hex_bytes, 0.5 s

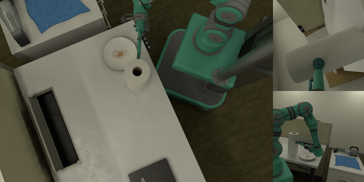R 0 1156 278, -5 1 -100, 20 98 -1, 0. Camera 1329, -1 99 13, 100 1 0

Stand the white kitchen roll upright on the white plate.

A9C73B3BA8389A7802FFF
